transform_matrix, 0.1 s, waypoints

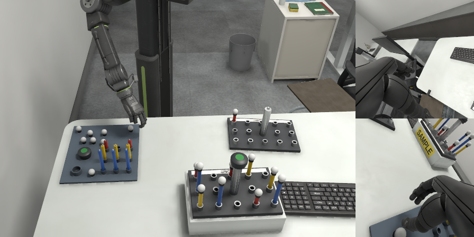R 66 -441 59, -1 1 -100, 93 -36 -1, 34, tips 12 16 105, 20 63 106, 6 63 105, -8 34 56, -18 33 50. L 564 -68 613, 0 0 -100, -100 0 0, 81, tips 13 10 103, 18 -89 104, 3 -90 105, -11 -90 102, -24 -88 86. Base. Camera 677 -1301 957, -35 68 -64, 89 46 1
right matrix: 0.357 0.934 -0.007 0.066 0.934 -0.357 0.008 -0.441 0.005 -0.009 -1.000 0.059; gripper: 0.034; thumb: 0.012 0.016 0.105; index: 0.020 0.063 0.106; middle: 0.006 0.063 0.105; ring: -0.008 0.034 0.056; little: -0.018 0.033 0.050
left matrix: 0.000 -1.000 -0.003 0.564 -1.000 0.000 0.003 -0.068 -0.003 0.003 -1.000 0.613; gripper: 0.081; thumb: 0.013 0.010 0.103; index: 0.018 -0.089 0.104; middle: 0.003 -0.090 0.105; ring: -0.011 -0.090 0.102; little: -0.024 -0.088 0.086
base: 0.000 0.000 0.000

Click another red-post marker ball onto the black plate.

right matrix: 0.414 0.910 -0.002 0.031 0.910 -0.414 0.003 -0.446 0.002 -0.003 -1.000 0.045; gripper: 0.033; thumb: 0.012 0.017 0.105; index: 0.021 0.062 0.105; little: -0.017 0.033 0.050
left matrix: 0.001 -1.000 -0.001 0.565 -1.000 -0.001 0.002 -0.068 -0.002 0.001 -1.000 0.613
base: 0.000 0.000 0.001
